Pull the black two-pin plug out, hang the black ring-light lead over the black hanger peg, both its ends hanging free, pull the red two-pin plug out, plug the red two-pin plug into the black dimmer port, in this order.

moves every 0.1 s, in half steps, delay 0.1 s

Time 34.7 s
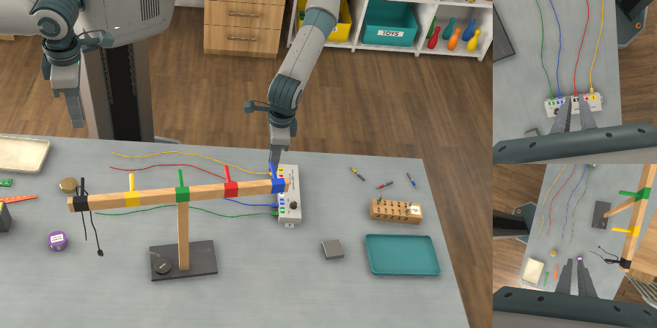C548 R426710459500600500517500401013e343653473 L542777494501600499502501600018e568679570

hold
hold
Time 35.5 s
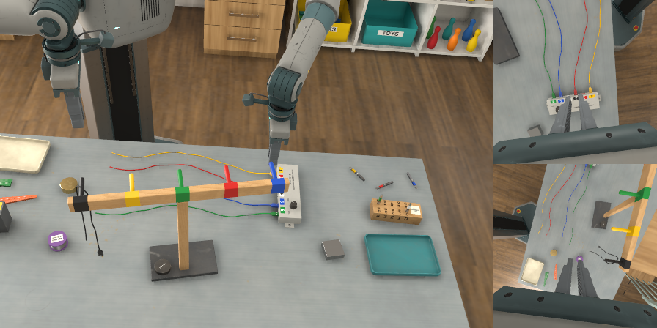C548 R426711459500600500517500401013e343653473 L541773494500600500502500600018e568676570

hold
hold
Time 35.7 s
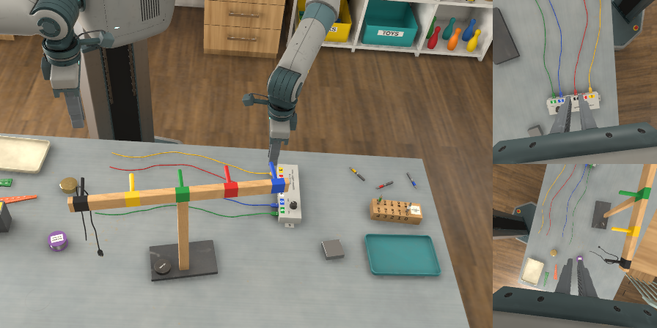C548 R426711459500600500517500401013e343653473 L541773494500600500502500600018e568676570

done
